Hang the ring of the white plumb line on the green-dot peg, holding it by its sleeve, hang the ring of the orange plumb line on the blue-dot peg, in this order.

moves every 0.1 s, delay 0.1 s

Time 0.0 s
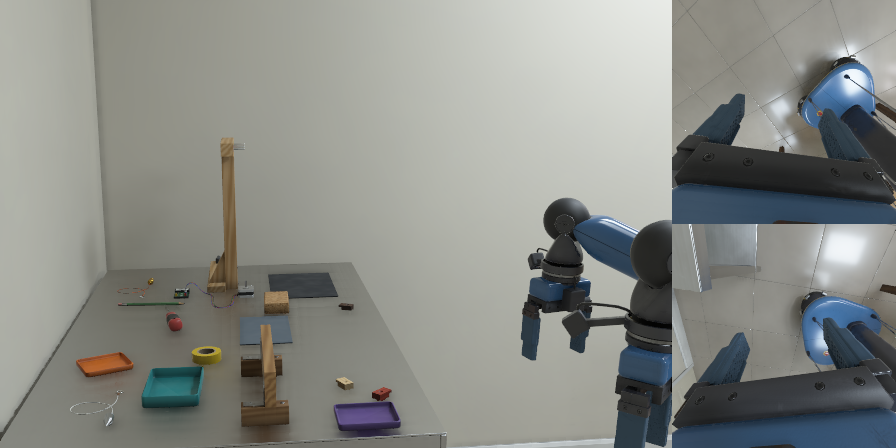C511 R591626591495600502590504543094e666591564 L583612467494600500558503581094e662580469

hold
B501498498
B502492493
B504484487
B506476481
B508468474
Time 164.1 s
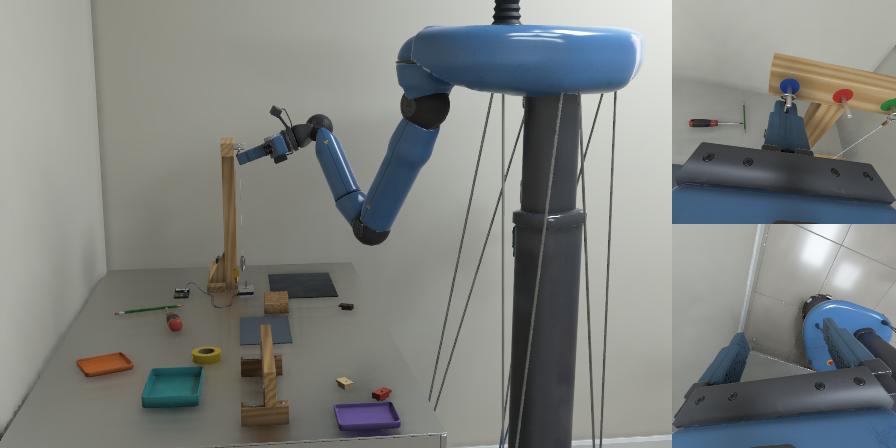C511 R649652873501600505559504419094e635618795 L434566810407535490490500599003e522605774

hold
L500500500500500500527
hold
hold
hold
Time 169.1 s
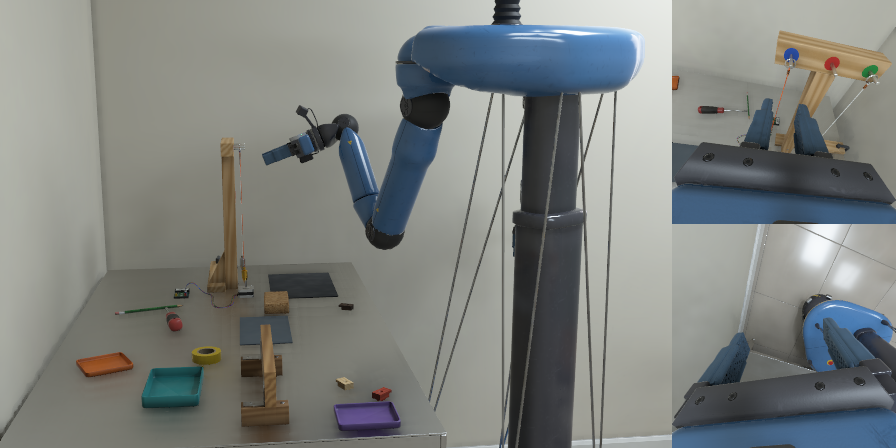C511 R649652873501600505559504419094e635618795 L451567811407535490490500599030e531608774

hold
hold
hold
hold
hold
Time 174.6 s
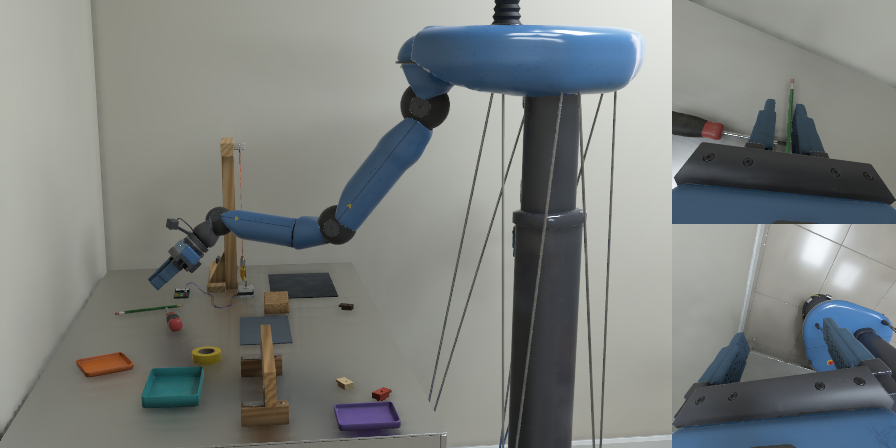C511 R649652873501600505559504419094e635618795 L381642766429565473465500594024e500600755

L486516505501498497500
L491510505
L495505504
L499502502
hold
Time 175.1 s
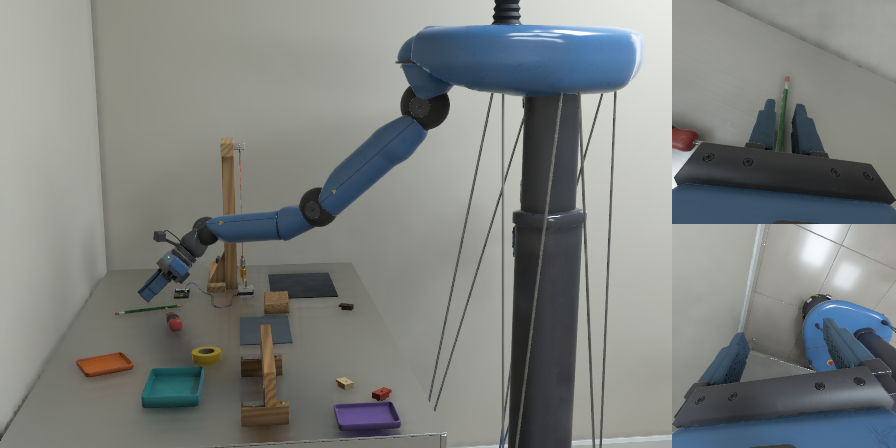C511 R649652873501600505559504419094e635618795 L375649767432568472462500593024e489590759

L500499500
hold
hold
hold
L499499500
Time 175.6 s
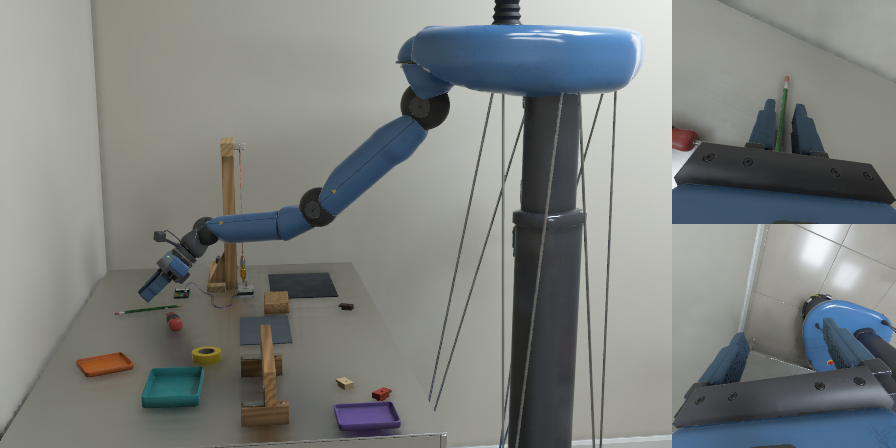C511 R649652873501600505559504419094e635618795 L375649768432568472462500593024e489590759

hold
L499500500
hold
hold
hold
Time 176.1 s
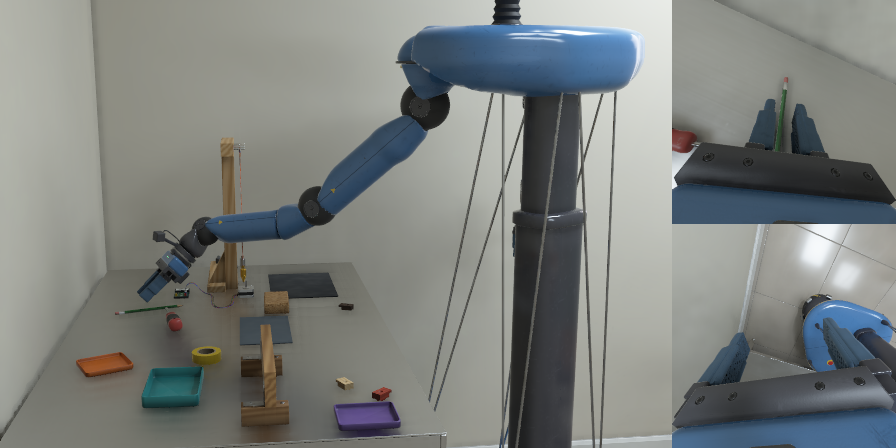C511 R649652873501600505559504419094e635618795 L375649768432568472462500593024e488589759

hold
hold
hold
hold
hold
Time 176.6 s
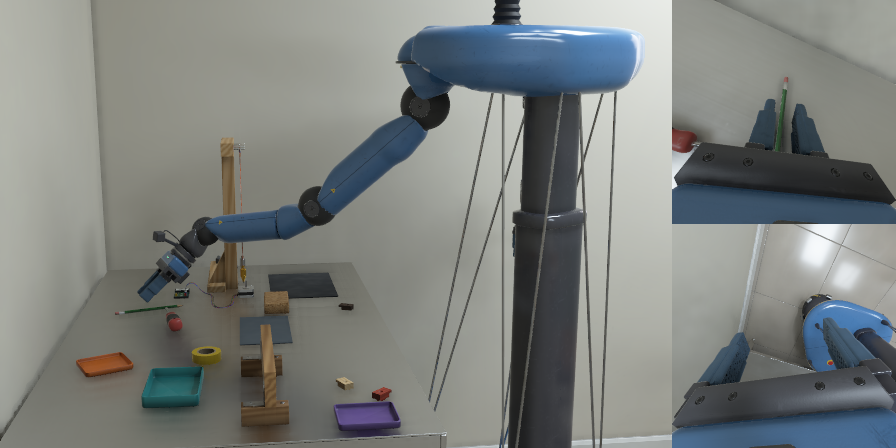C511 R649652873501600505559504419094e635618795 L375649768432568472462500593024e488589759

hold
hold
hold
hold
hold
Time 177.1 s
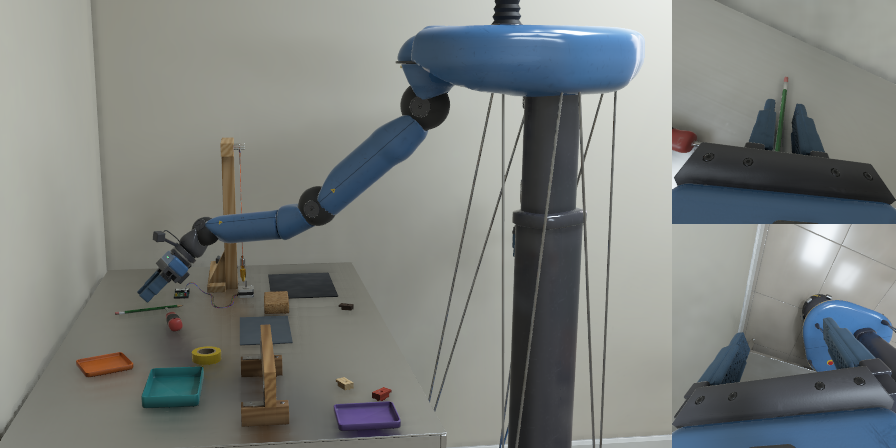C511 R649652873501600505559504419094e635618795 L375649768432568472462500593024e488589759

hold
hold
hold
hold
hold
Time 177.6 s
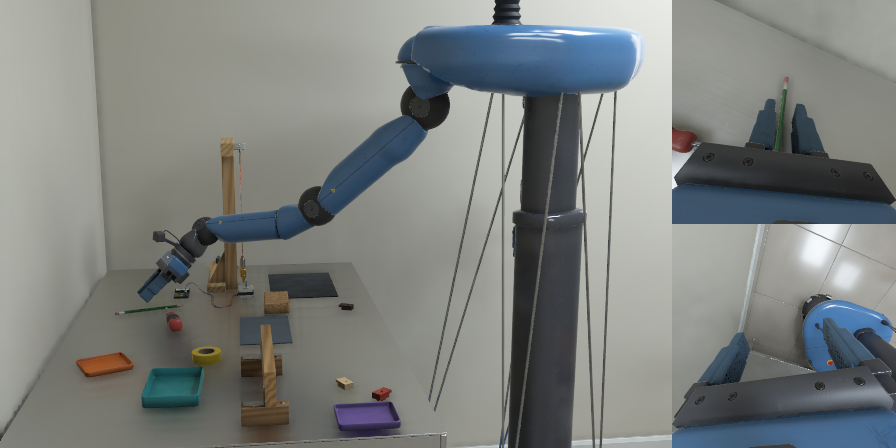C511 R649652873501600505559504419094e635618795 L375649768432568472462500593024e488589759

hold
hold
hold
hold
hold
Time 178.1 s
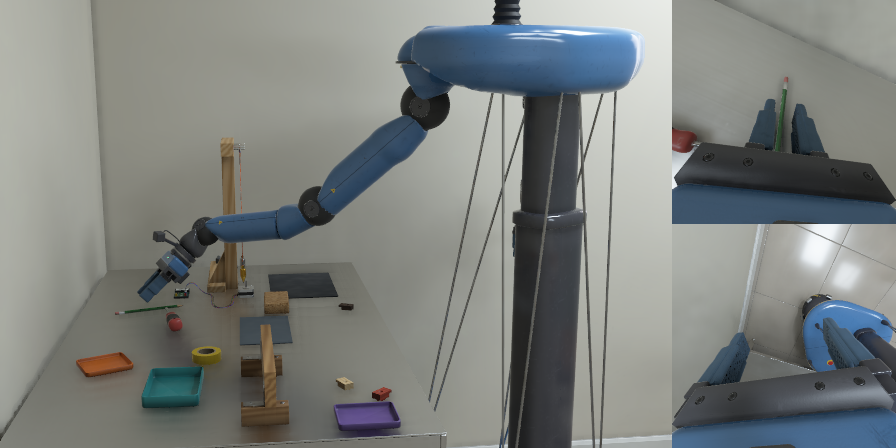C511 R649652873501600505559504419094e635618795 L375649768432568472462500593024e488589759

hold
hold
hold
hold
hold
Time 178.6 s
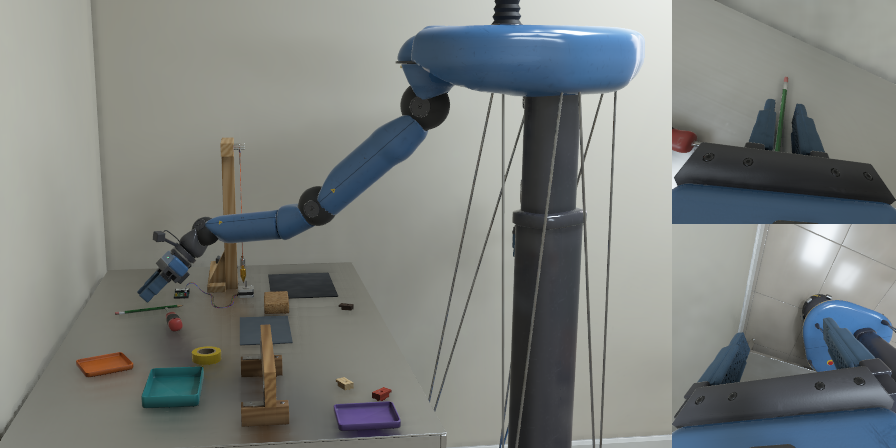C511 R649652873501600505559504419094e635618795 L375649768432568472462500593024e488589759

hold
hold
hold
hold
hold
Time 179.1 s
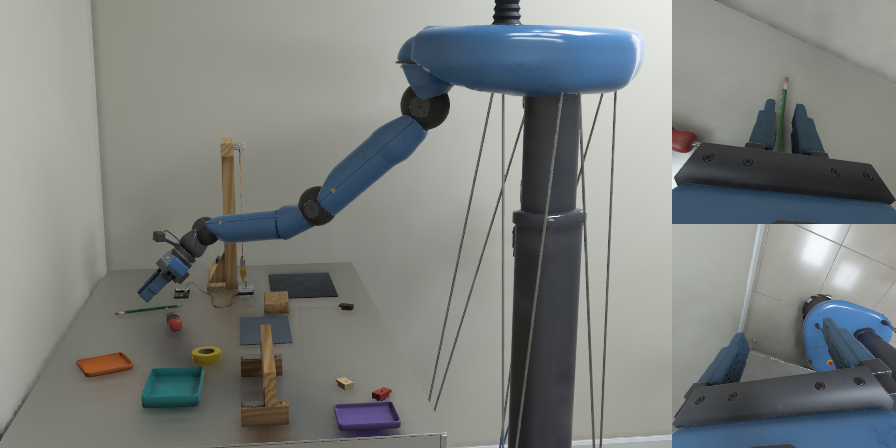C511 R649652873501600505559504419094e635618795 L375649768432568472462500593024e488589759

hold
hold
hold
hold
hold
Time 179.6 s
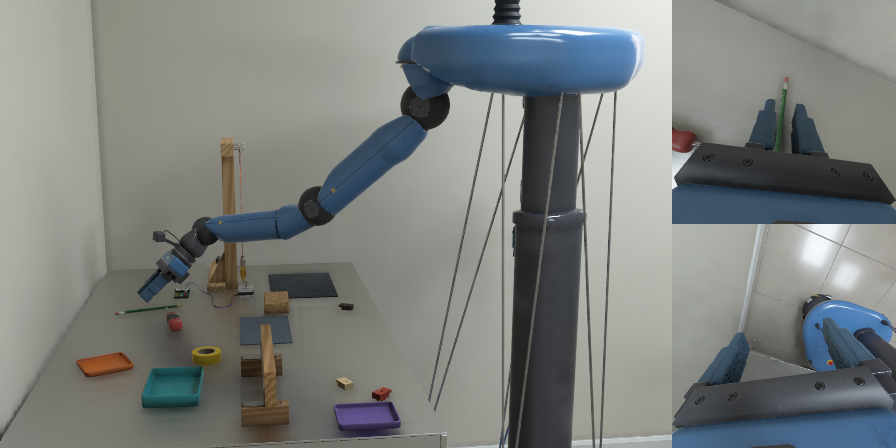C511 R649652873501600505559504419094e635618795 L375649768432568472462500593024e488589759

hold
hold
hold
hold
hold
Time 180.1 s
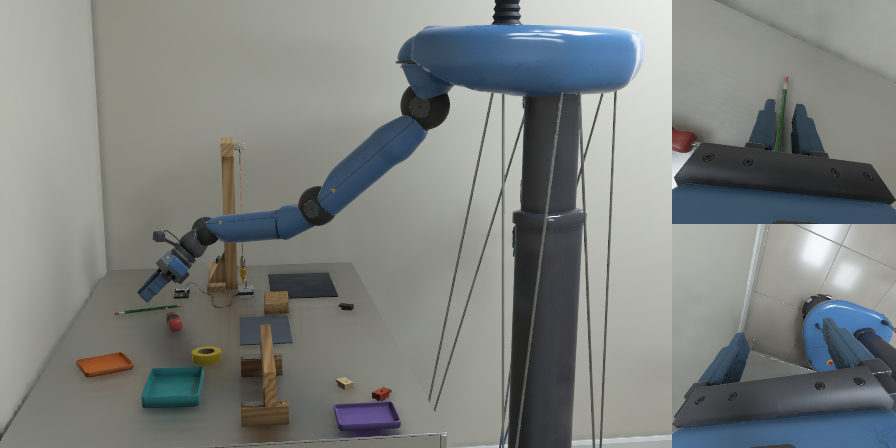C511 R649652873501600505559504419094e635618795 L375649768432568472462500593024e488589759

hold
hold
hold
hold
hold
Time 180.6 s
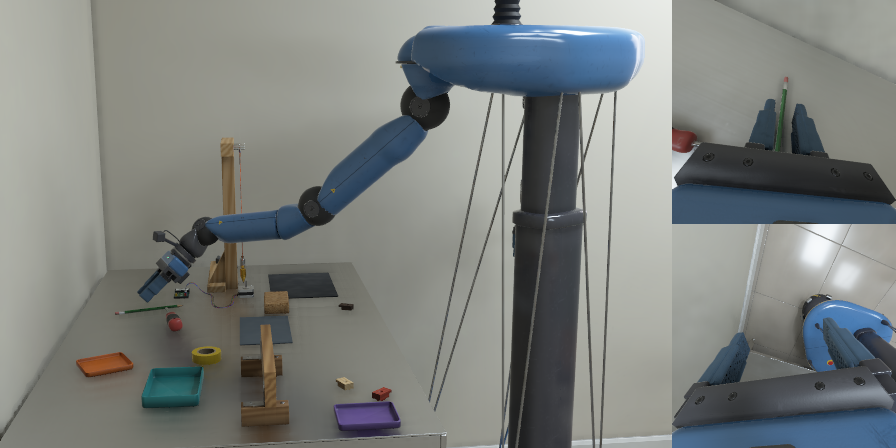C511 R649652873501600505559504419094e635618795 L375649768432568472462500593024e488589759

hold
hold
hold
hold
hold
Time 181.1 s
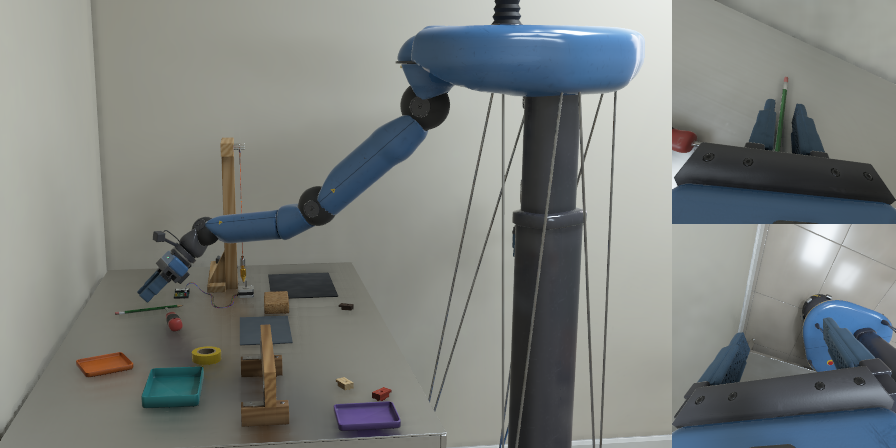C511 R649652873501600505559504419094e635618795 L375649768432568472462500593024e488589759

hold
hold
hold
L502502501500499499500
L503505501
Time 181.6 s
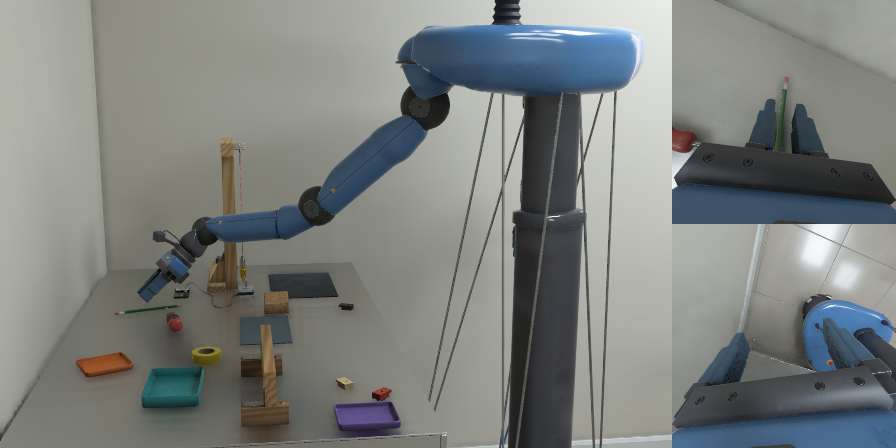C511 R649652873501600505559504419094e635618795 L375650768432568472462500593024e488589759

L503508502500499500500
L504511503500499500500
L503510502
L501508501
L500506500
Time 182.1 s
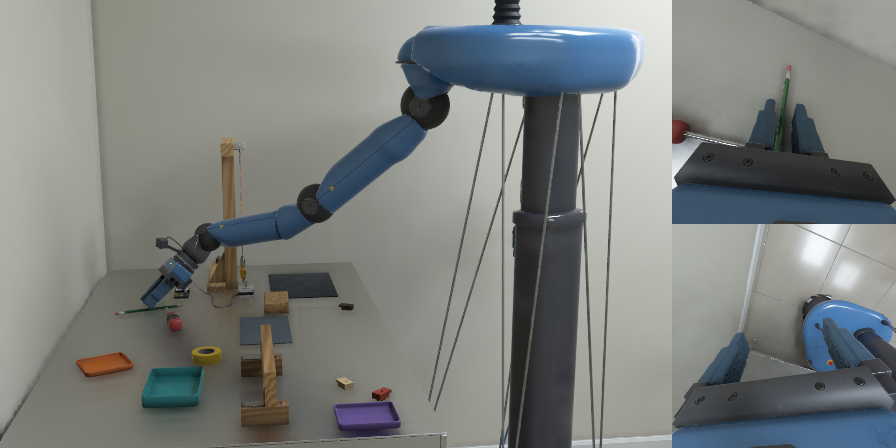C511 R649652873501600505559504419094e635618795 L377655769433568471461500592024e487588760

L500503500
hold
hold
L500500500500500500497
hold
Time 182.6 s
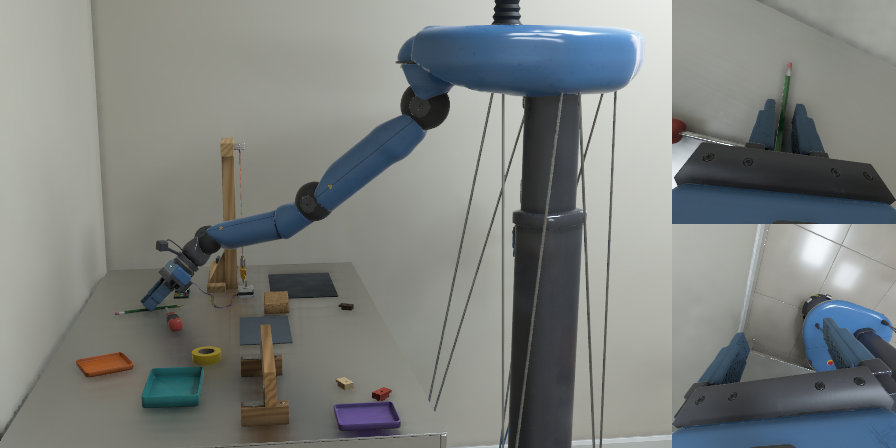C511 R649652873501600505559504419094e635618795 L377656769433568471461500592024e486587761

L500500500
hold
L500500500500500500497
hold
L500499500500500500497
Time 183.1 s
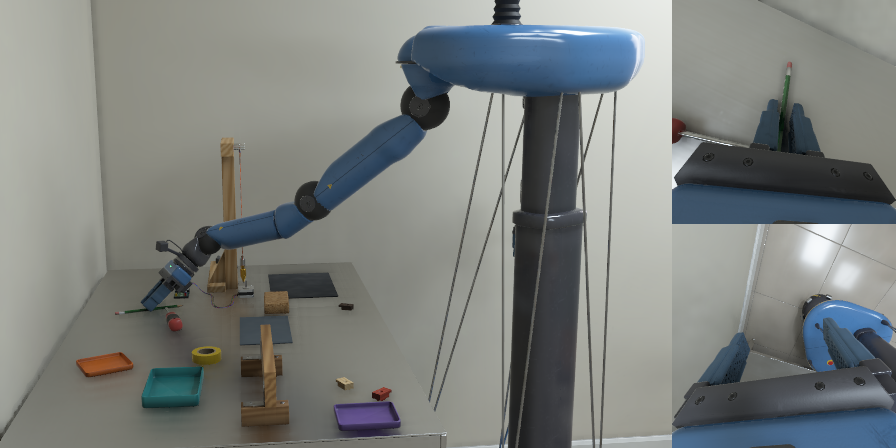C511 R649652873501600505559504419094e635618795 L377656769433568471461500592018e486586761

hold
L500500500500500500497
hold
L500499500500500500497
hold
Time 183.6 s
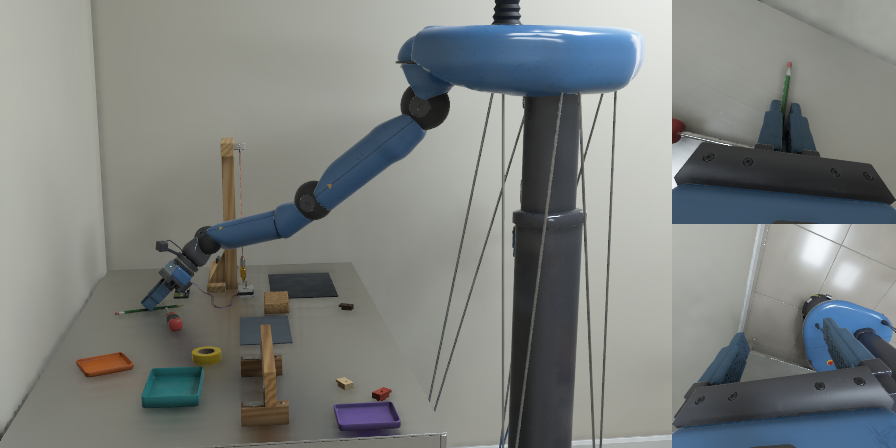C511 R649652873501600505559504419094e635618795 L376656769433568471461500592007e486586761

L501500500500500500497
hold
hold
hold
hold
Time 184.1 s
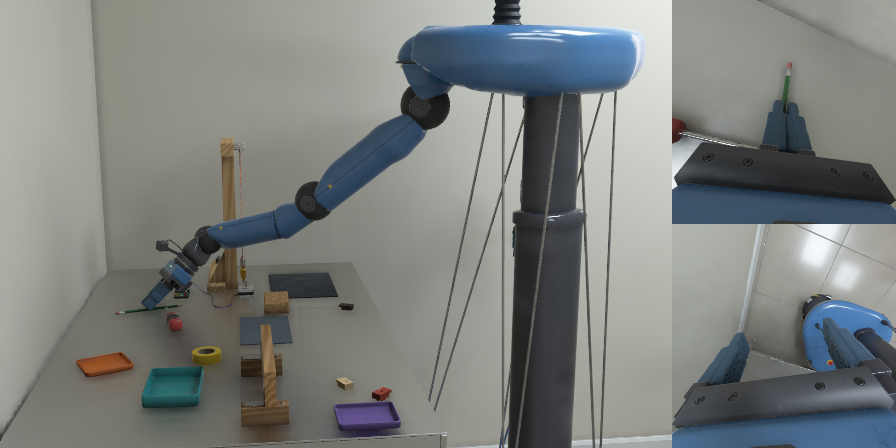C511 R649652873501600505559504419094e635618795 L377656769433568471461500592005e486586761

L500500500500500500507
hold
hold
hold
hold
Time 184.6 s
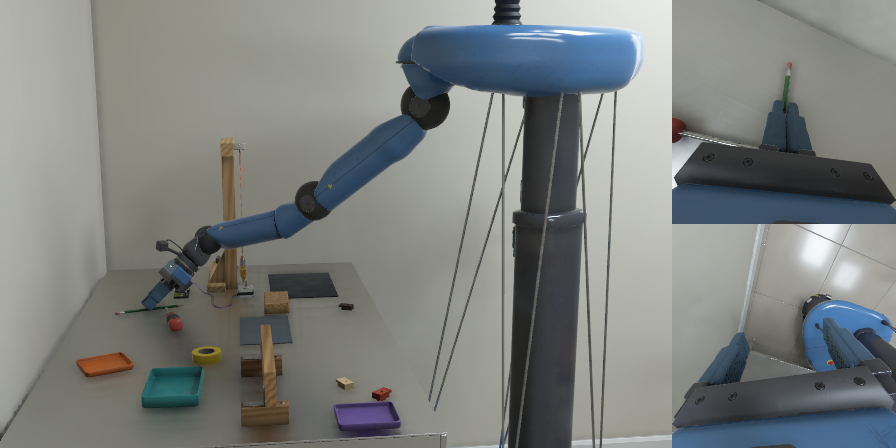C511 R649652873501600505559504419094e635618795 L377656769433568471461500592006e486586761

hold
hold
hold
hold
hold
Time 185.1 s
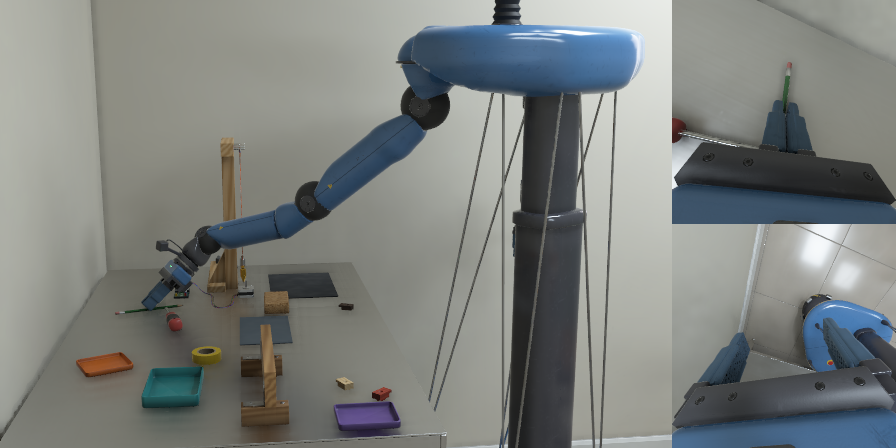C511 R649652873501600505559504419094e635618795 L377656769433568471461500592006e486586761

hold
hold
hold
hold
hold
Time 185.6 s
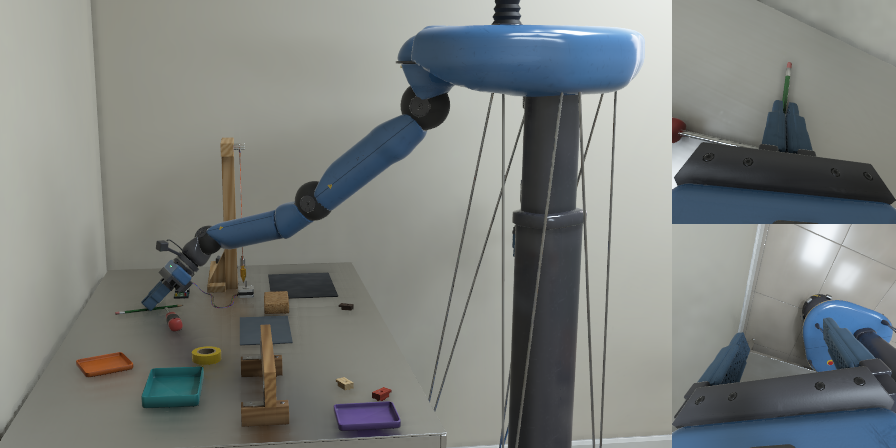C511 R649652873501600505559504419094e635618795 L377656769433568471461500592006e486586761

hold
hold
hold
hold
hold
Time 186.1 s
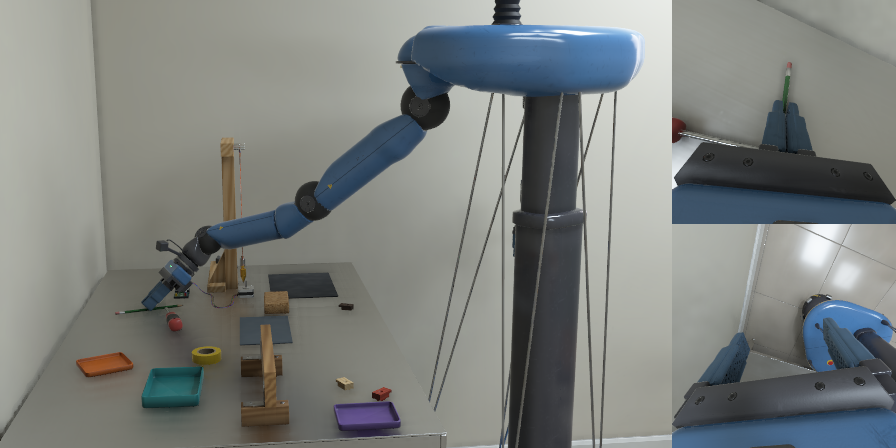C511 R649652873501600505559504419094e635618795 L377656769433568471461500592006e486586761

hold
hold
hold
hold
hold
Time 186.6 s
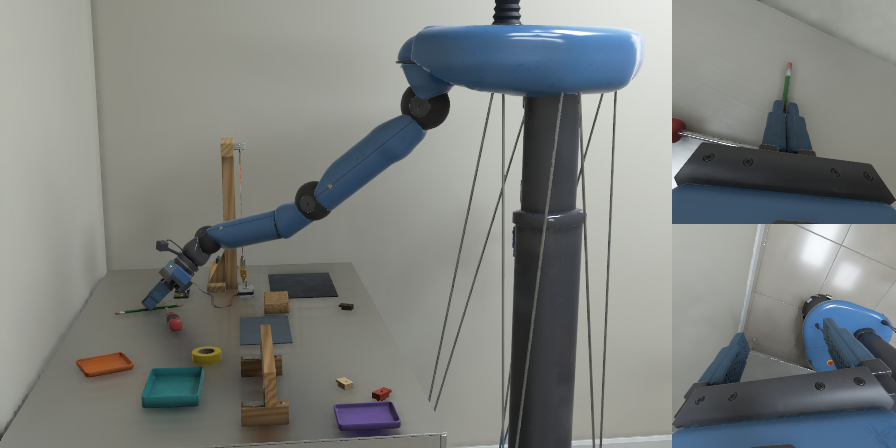C511 R649652873501600505559504419094e635618795 L377656769433568471461500592006e486586761

hold
hold
L500498500
L499495501
L498493504500502500500
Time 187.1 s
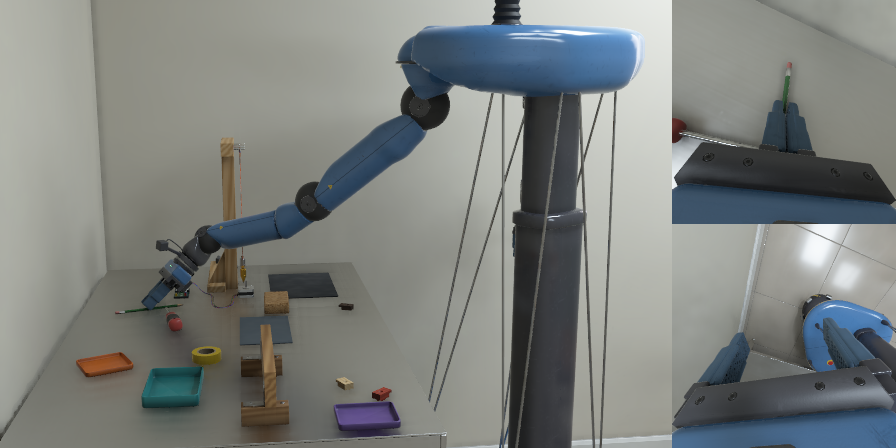C511 R649652873501600505559504419094e635618795 L377655769433568471461500592006e486587761

L498492509500506500500
L498494514500511499500
L498496518501515500500
L498499519501518500500
L498500519500518500500
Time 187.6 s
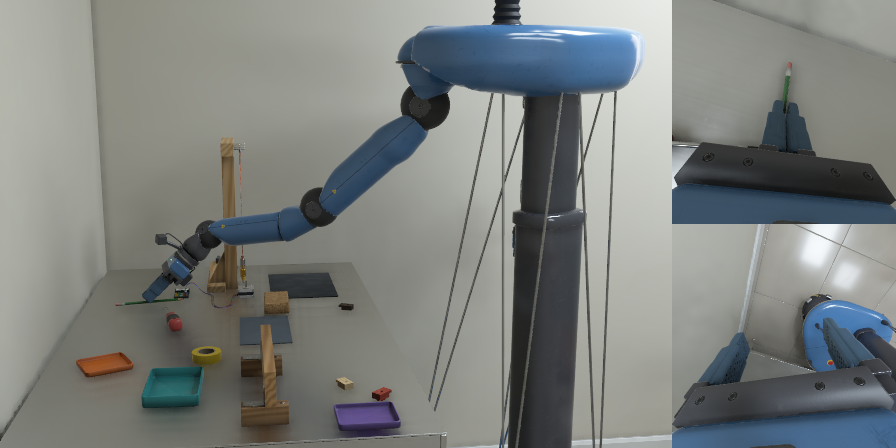C511 R649652873501600505559504419094e635618795 L376653776429569485479500598006e489590760

L498501515500514501500
L499503510500509501500
L500505505500505501500
L500506502500502500500
L500506500
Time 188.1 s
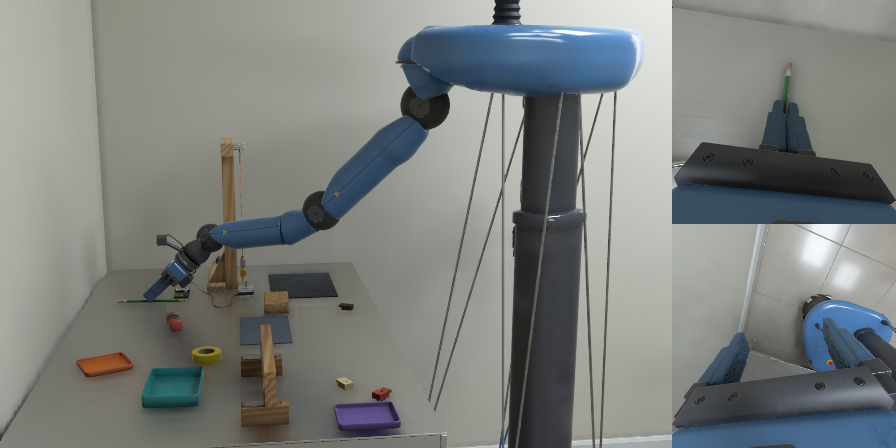C511 R649652873501600505559504419094e635618795 L375655782427568498498500600006e491592758

L500503500
hold
hold
L500500500
hold
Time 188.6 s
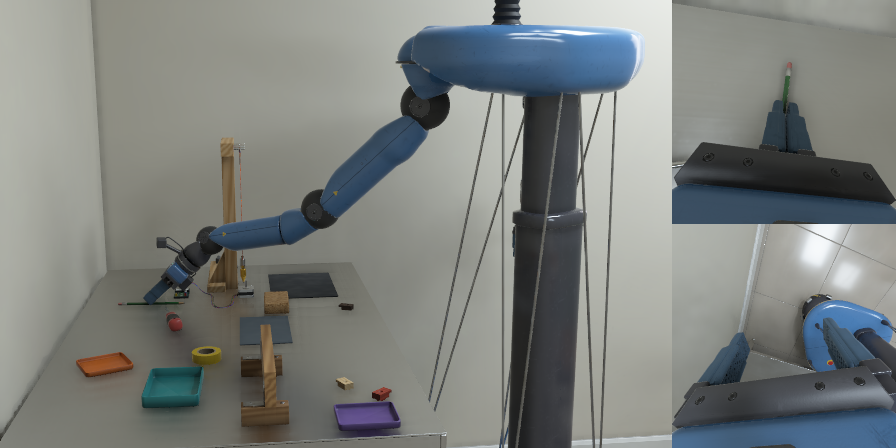C511 R649652873501600505559504419094e635618795 L375656782427568498498500600006e490591759

hold
hold
hold
hold
hold
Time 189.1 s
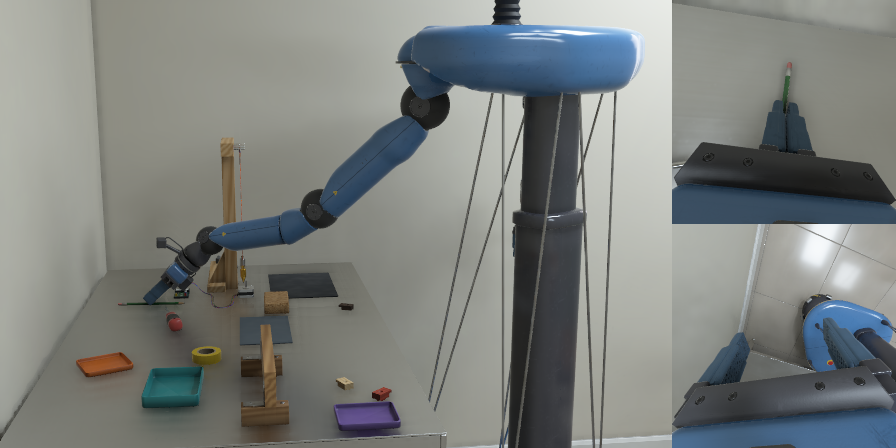C511 R649652873501600505559504419094e635618795 L375656782427568498498500600006e490591759

hold
hold
hold
hold
hold
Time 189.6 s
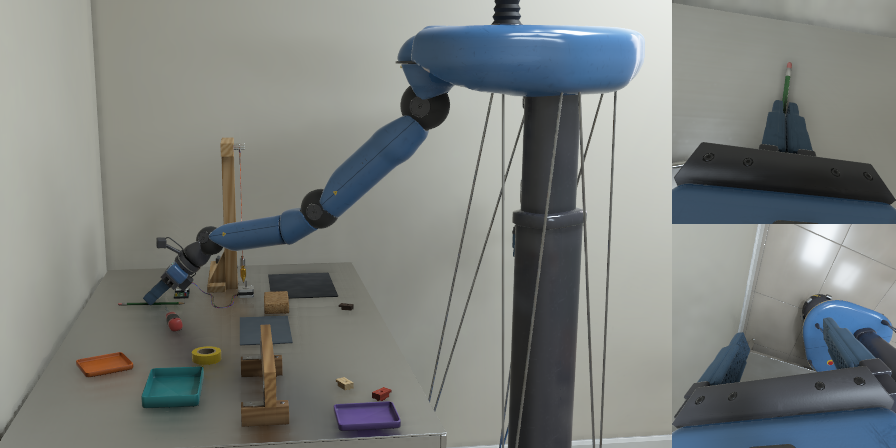C511 R649652873501600505559504419094e635618795 L375656782427568498498500600006e490591759

hold
hold
hold
hold
hold
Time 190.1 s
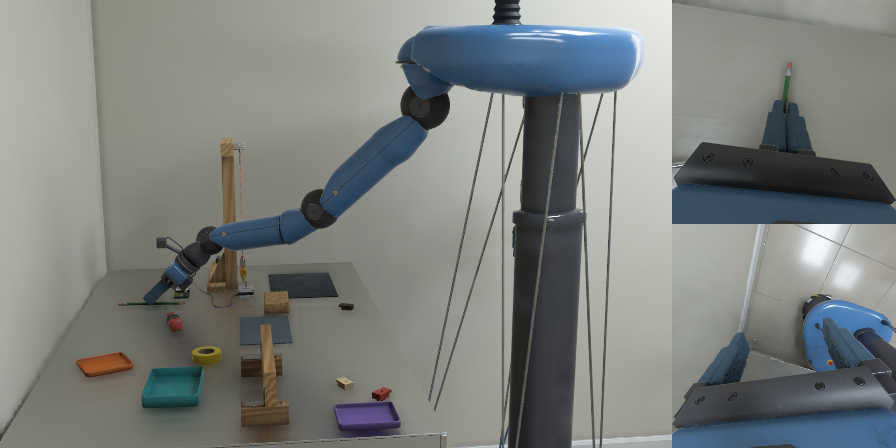C511 R649652873501600505559504419094e635618795 L375656782427568498498500600006e490591759

hold
hold
hold
hold
hold
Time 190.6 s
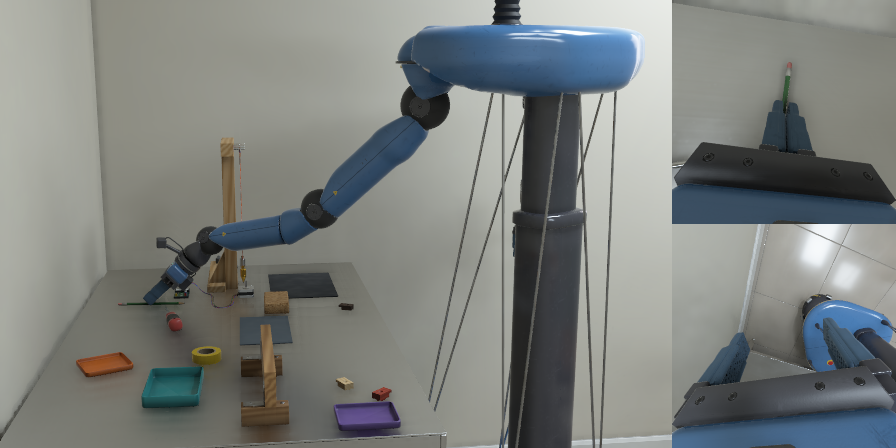C511 R649652873501600505559504419094e635618795 L375656782427568498498500600006e490591759

hold
hold
hold
hold
hold
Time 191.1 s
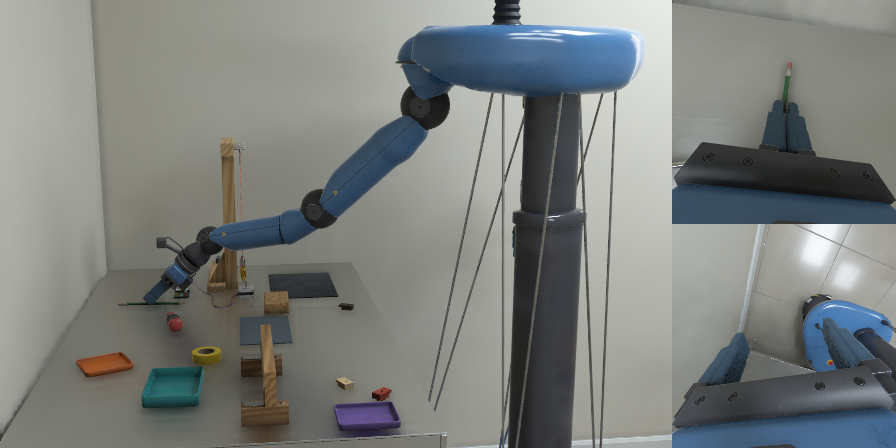C511 R649652873501600505559504419094e635618795 L375656782427568498498500600006e490591759

hold
hold
hold
hold
hold
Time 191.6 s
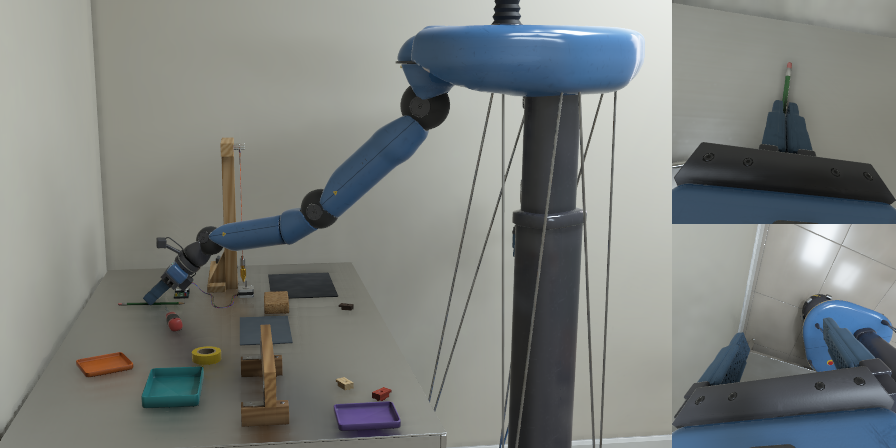C511 R649652873501600505559504419094e635618795 L375656782427568498498500600006e490591759

hold
hold
hold
hold
hold
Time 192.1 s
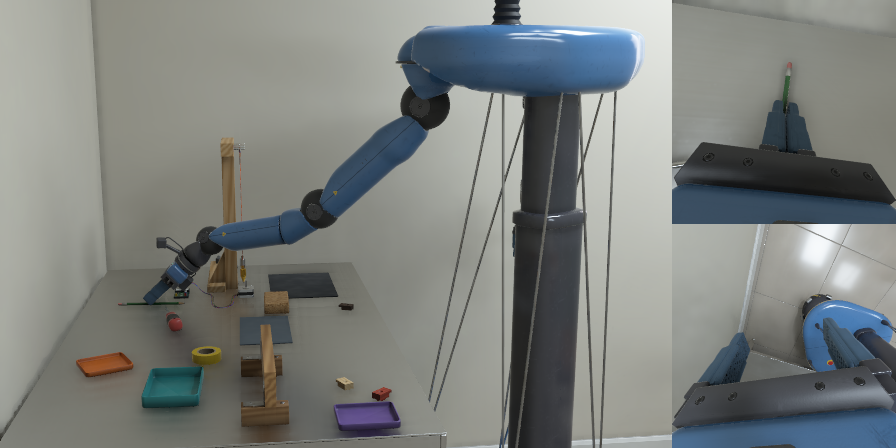C511 R649652873501600505559504419094e635618795 L375656782427568498498500600006e490591759

hold
hold
hold
hold
hold
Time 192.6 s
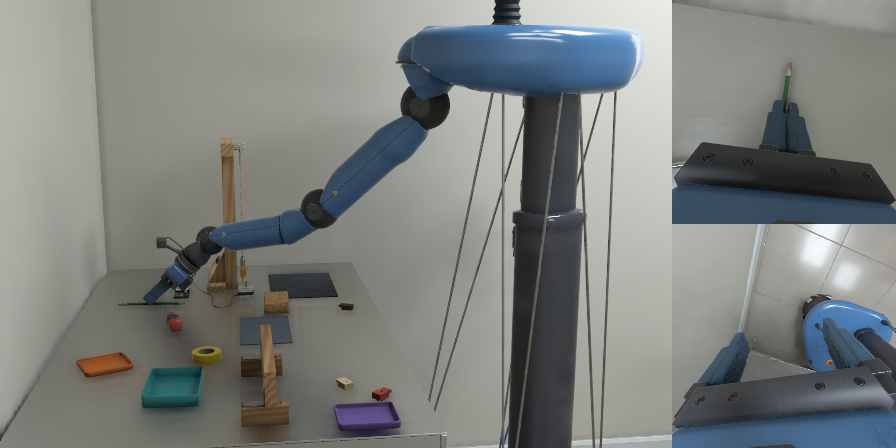C511 R649652873501600505559504419094e635618795 L375656782427568498498500600006e490591759

hold
hold
hold
hold
hold
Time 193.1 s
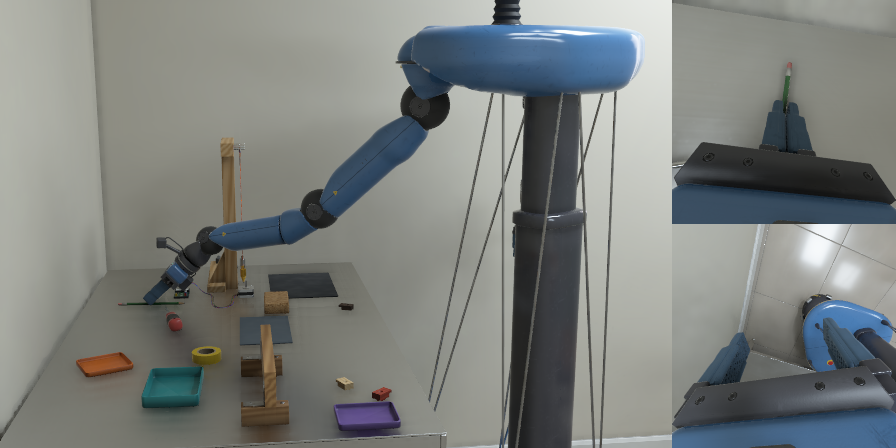C511 R649652873501600505559504419094e635618795 L375656782427568498498500600006e490591759

hold
hold
hold
hold
hold
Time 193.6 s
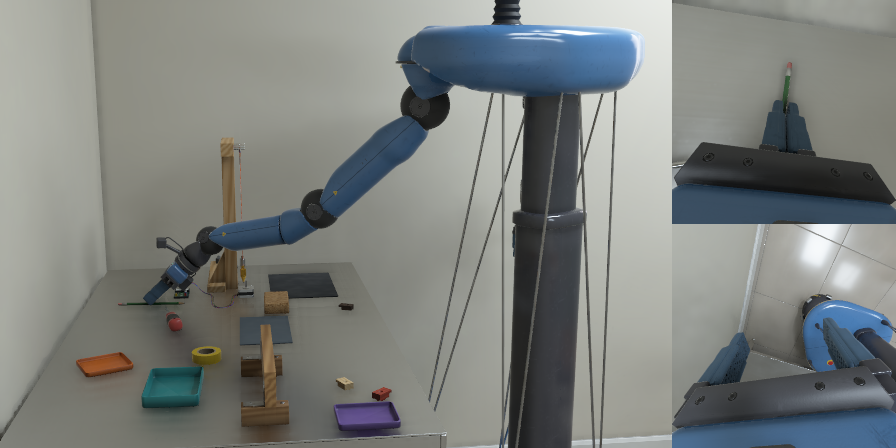C511 R649652873501600505559504419094e635618795 L375656782427568498498500600006e490591759

hold
hold
hold
hold
hold
